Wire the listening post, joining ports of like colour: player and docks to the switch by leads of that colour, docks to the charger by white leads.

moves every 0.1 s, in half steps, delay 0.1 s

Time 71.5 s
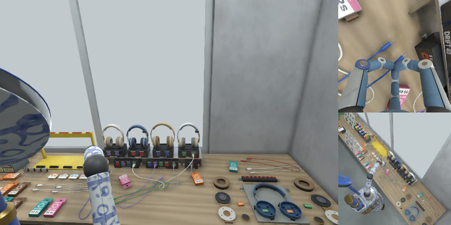C519 R384679491500589546587478543002t500490632i506503629m492506633e421601394

hold
Rt500502499i501501502m503497498
R502498498i500500501m503497497
R509480493t500503498m504496496
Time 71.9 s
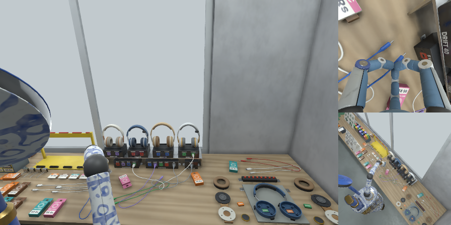C519 R384679491500589546587478543002t500490632i507504630m492506633e421601394

R523462486502502500500i499500500m505496496
R554456477504502500500
R584464471504504500500
R610476473506504499500
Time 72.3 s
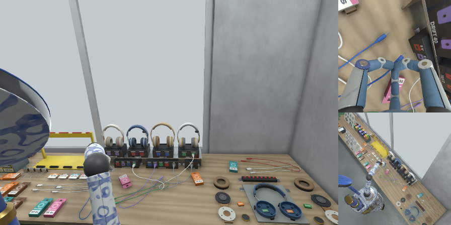C519 R395671487501588548588476541002t500490632i506503630m492506633e427594387

R623486478508504499500t500504498i499499500
R629494483510506499500i499500500
R627502487510506499500
R630512493510506499500
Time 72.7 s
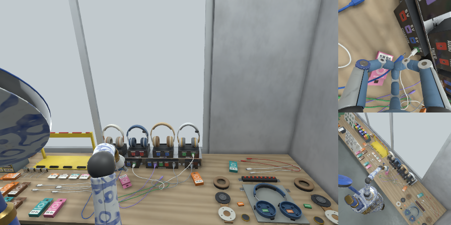C519 R417669483503584553589474537002t500490633i506503630m492506633e435588379

R626520499510506497500
R619532508510506497500
R606542517508504497500
R583542533
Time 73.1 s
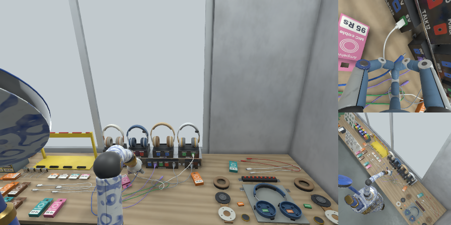C519 R442675484506580559590470531002t500491633i506504630m492506633e442586376

R558536545504502500500
R528524546
R513514539
R504504524
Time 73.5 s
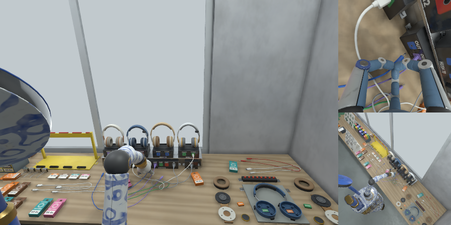C519 R453681493507579561590469530002t500491633i506504630m492506633e447590384

hold
hold
hold
R499498508
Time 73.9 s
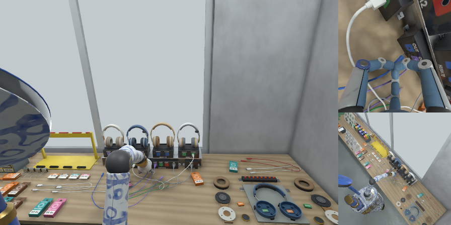C519 R453681495507579561590469530002t500491633i506504630m492506633e447592387

R497496516
R496496518500498500500
R497496514
R501498510
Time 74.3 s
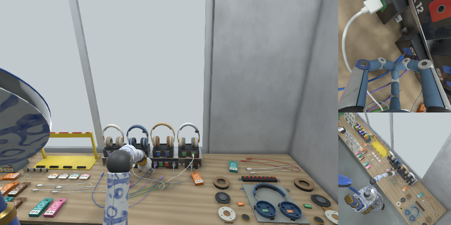C519 R453681498507579561590469530002t500491633i506504630m492506633e447593389

R503504508
R504506506
R504506506
R502502506
